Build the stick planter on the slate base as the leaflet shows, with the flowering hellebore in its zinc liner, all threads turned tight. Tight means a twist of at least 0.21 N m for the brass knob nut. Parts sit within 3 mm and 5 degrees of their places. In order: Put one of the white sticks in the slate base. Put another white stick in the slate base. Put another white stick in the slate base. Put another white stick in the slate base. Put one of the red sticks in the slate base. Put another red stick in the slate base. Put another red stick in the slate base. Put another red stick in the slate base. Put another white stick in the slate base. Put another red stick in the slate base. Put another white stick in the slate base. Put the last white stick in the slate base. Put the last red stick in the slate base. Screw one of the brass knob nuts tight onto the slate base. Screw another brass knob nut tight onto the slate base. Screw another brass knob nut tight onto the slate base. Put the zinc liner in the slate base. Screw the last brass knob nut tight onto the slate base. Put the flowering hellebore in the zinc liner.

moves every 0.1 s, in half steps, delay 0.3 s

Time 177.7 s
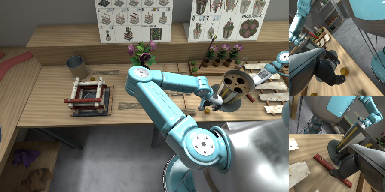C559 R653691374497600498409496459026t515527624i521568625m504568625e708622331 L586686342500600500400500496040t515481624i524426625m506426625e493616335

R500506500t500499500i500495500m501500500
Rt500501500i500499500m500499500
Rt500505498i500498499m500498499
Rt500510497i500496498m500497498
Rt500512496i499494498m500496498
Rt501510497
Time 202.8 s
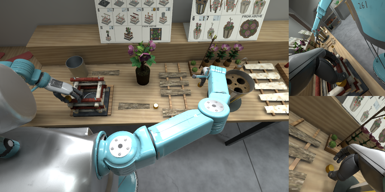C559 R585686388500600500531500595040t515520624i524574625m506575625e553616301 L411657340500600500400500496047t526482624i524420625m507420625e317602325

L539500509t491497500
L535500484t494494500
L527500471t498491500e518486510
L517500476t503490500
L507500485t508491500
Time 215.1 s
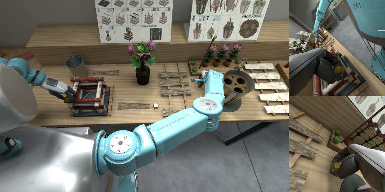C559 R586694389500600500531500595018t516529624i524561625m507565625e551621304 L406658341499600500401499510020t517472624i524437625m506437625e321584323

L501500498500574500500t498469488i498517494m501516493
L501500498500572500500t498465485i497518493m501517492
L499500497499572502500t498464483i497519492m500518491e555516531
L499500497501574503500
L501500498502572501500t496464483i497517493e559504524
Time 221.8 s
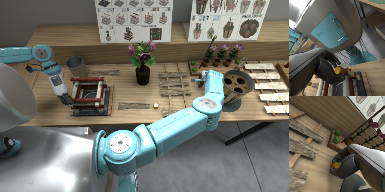C559 R586695389500600500531500595018t516530624i524561625m505565624e551621305 L406658341499600500434499575033t515477624i524429626m507429625e329594332

L503498499501416498500t500498500i500506500m500505500
L503498497501454498500t501500500i500506500m500505500
Li500506500m500505500
Li500506500m500505500
Li500506500m500501500
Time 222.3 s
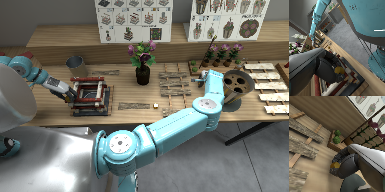C559 R586694389500600500531500595018t516530624i524561625m505565624e551621305 L407658341499600500400499502027t515476625i524435626m507433625e322580322

Li500506500
Lt500494499i499503499m500503499
Rt499526490 Lt501480495i498508496m499510496
Lt502470490i497513494m499515494
Lt503469489i497514494m499515493
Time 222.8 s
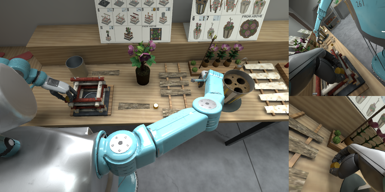C559 R586695389500600500531500595018t516530624i524561625m505565624e551621305 L407658341499600500400499496022t515477625i525442626m507437626e323578321

Li496515494m499516493
Lt501482495i498509497m499510496
Lt500497500i500502500m500502500
Lt500501500i501499500m500499500
Lt500501500i500498500m500498500
Lt500502499i500498499m500498499
Lt500502500i500498500m500498500
Lt500507500i500489500m500492500
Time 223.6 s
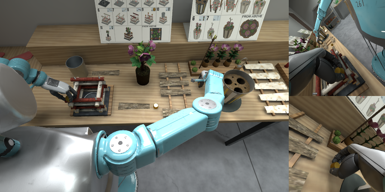C559 R586695389500600500531500595018t516530624i524561625m505565624e551621305 L407658341499600500400499497022t516476625i525442626m506437626e323578321

Lt500510500i499483500m500488500
Lt500506500i499486500
Lt500501500
hold
hold
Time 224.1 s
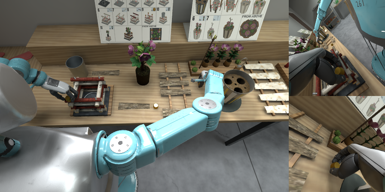C559 R586695389500600500531500595018t516530624i524561625m505565624e551621305 L407658341499600500400499496037t516482625i525431626m506429626e323578321

hold
L497500501
L497500503
L497500503499500497500
Lt499494500i500505500m500505500
L497502501t499493500i500506500
L497502503i500506500m500505500
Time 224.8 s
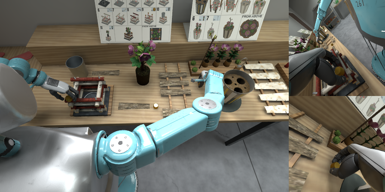C559 R586695389500600500531500595018t516530624i524561625m505565624e551621305 L407658341499600500400499497045t516483625i524424626m506423625e323578321

Lt500495500i500506500m500505500
Lt500495500i500506500m500505500
Li500506500m500505500
Lt500495500i500506500m500505500
Lt500500499i500502500m500505500
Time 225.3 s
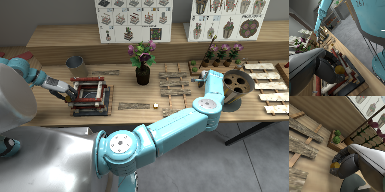C559 R586695389500600500531500595018t516530624i524561625m505565624e551621305 L406658342500600500400500497031t515476625i524431626m506429625e321580321

Lt500496499i499504499m500502499
L500500500t502480494i498511496m500508496
Lt504466487i497517494m499515493
Lt504465485i497518493m499516493
Li497518493
L500498500501510498500
L502498501503538499500e495538515
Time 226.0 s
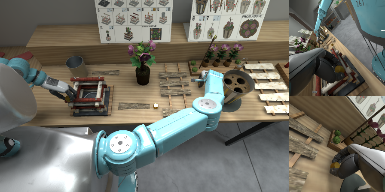C559 R586695389500600500531500595018t516530624i524561625m505565624e551621305 L406658342500600500400500497020t515471624i524437625m506436625e321580321

Rt498526490i498492497 L502498501502562501500t503465484i496519492m499517492
L502498501500572500500t502462482i496522491m499518491
L503498499500574500500t499462482m500516492e530544536
L501498498500574500500t495462482
L499498497500566500500t492463482m501513493e543516529
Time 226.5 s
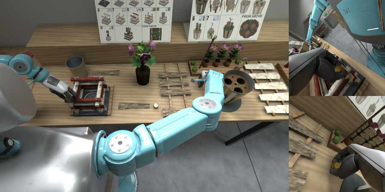C559 R586695389500600500531500595018t514530624i524560625m505565624e551621305 L406658342500600500406500534018t522470624i523436626m505438624e322590326

L498498499500548500500t489463482
L500500500500498500500t486465483m501514493
hold
L500500500t485465483
hold
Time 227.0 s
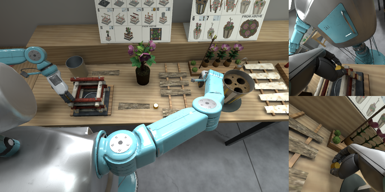C559 R586695389500600500531500595018t514530624i524560624m505565624e551621305 L407658342501600500427501568015t527468623i525437625m504439624e328595332

Lt485465482m502516492
L500500500500500500500
Lt484464482i496521492
Rt501526490
hold
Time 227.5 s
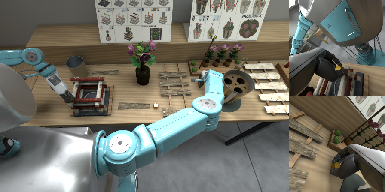C559 R586694389500600500531500595018t514530624i524560624m505565624e551621305 L406658342502600500424501565016t526468624i525437625m504438624e327595331

Li495519492m500516492
R500486500 Lt491480493i497510497m500509496
R496464499 L502500501t501500500i500499500m500501500
R486434497 L504498501t501501500m501499500
R465406497 Lt501501500i500498500m501498500
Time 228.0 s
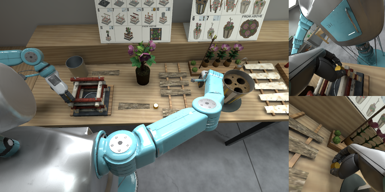C559 R585693389500600500531500595018t514530624i524560624m505565624e551620304 L406658342502600500424502564017t524469624i526438625m505437625e327595331

R451386496t502528489m500481490 L502488501t499501500i500498500m500497500
R444378496500498500500t503532487i498490497m500479490 L500470500t499501500i500498500m500497500
R444378496t503535484i498488496m499477488 L489450502t494508499i500491499m500492500
R444380496t503537483i497487495e503488486 L467436504499500502500t492508500i498493499m501494500e478470478
R442380495e499498496 L434450507t492506500i498495500e458478467
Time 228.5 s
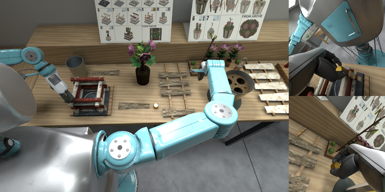C559 R576668388500600501530499595018t514530624i524560624m507565624e556611294 L407655342502600500424501565023t526472624i526434626m505434625e327594331

R441380493t503534484m504475487 L403482512t494501500e441500457
R441378495t501532485m506475486 L388506513499500502500t497500500e436516453
R440378497499498502500 L388512513e442518453
R440380497t500534484i499491497m498475487 L408512511501502503500
R442378495497498501500 L434508507t499500501
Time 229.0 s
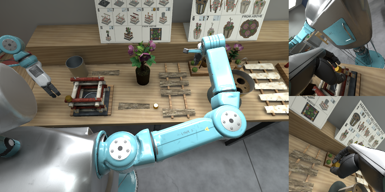C559 R563639386500600501530499595014t517533624i523558624m504566625e557609292 L390646344501600500424501565036t517479624i524428626m506428625e319590324

R442380495498498499500t503533485i498488495 L463506504499500504500
R442382497t506522488i498488495m496489497e473424529 L485504501t499499500
R432404496498498499500t501489505i501506503m498506505e477414513
R448444493t501493505i501504503m498503505e485448508
Rt501494505i501502503m501501504e494488504 L500500500
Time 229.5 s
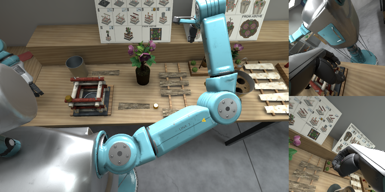C559 R546604385500600501529499596000t514547619i523551622m508554620e552597303 L372648346500600500425500566037t515479625i524428626m506428625e308594315

Rt500500502i500498501
Rt500504500i500495500m500495500
hold
Rt502517494i498492497m499491496
Rt503519492i497491496m499492495
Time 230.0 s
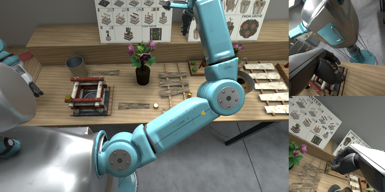C559 R539598385500600500528500596000t515540624i524554626m507556626e550590304 L372648346499600500425500566036t515478624i524428626m506428625e308594315

Rt502506496i500502499m500501498
Rt501485501i501515501m500515501
Rt500474502i501518501m500517501
Rt500475502i500518500m500519501
Ri499512499m500511500
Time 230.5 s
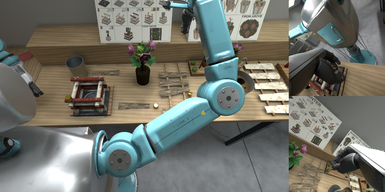C559 R539597385500600500528500596000t515544622i524555625m506556624e550590304 L372648346499600500425500566036t515478624i524428626m506428625e308594315

hold
Rt500498500i500503500
hold
hold
hold
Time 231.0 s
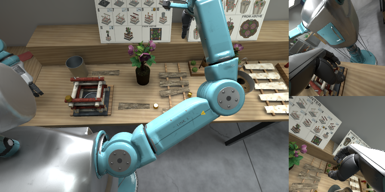C559 R539597384500600500528500596040t515519624i524575625m507574625e550590304 L372648346499600500425500566036t515478624i524428626m506428625e308594315

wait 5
R500502500
hold
hold
hold
Rt500499500i500502501m500498500
Rt500491501i498511502m499486492
Rt500480501i496522501m499472474
Rt500473499i495526498m499473462
Rt500477497i494519496m501486463
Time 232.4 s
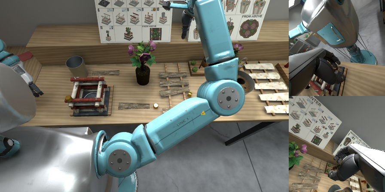C559 R539598384500600500528500596042t515517625i524578626m506570623e550590304 L372648346499600500425500566036t515478624i524428626m506428625e308594315

Ri495510497
Rm501498490
Rm500499494
hold
Re499504504
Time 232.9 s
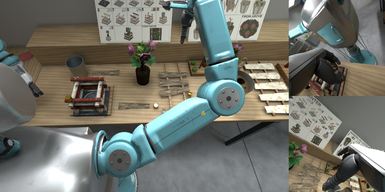C559 R539598384500600500528500596072t515488623i516606624m506544578e550590304 L372648346499600500425500566036t515478624i524428626m506428625e308594315

Re498516512
Re497522516
Re495522520
Re495526521
Re495526521
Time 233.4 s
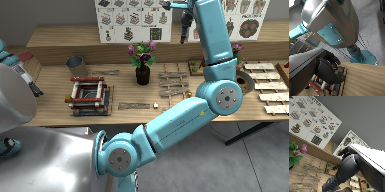C559 R539598385500600500528500596072t515488623i516606624m506544574e549592305 L372648346499600500425500566036t515478624i524428626m506428625e308594315

Re493524521
Re490524522 Le499504502
Re487526525 Le499504502
Re485524526
Re482526530
